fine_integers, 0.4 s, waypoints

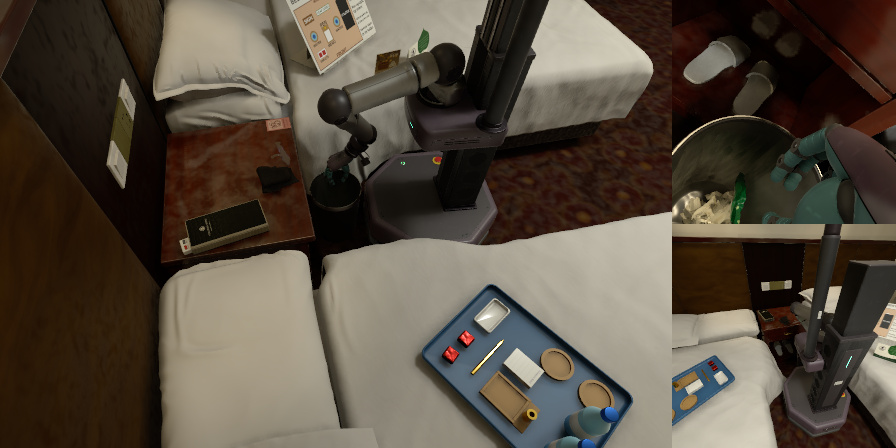R 374 -59 319, 0 0 -100, 99 11 0, 27, tips 15 26 124, 24 68 126, 6 68 125, -10 41 66, -22 39 60. Base. Camera 476 1063 1546, -5 -59 -80, -100 10 -1
37428,-5914,31878,-20959,-23392,44,2658,1491,2624,12420,2400,6773,12555,646,6792,12477,-1028,4061,6593,-2170,3891,5965,0,0,0

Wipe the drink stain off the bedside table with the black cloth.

37919,-5526,42263,-21320,-23075,75,2886,1489,2331,12420,2401,7069,12555,648,7096,12526,-1029,4069,6612,-2145,3893,5978,4,-2,0
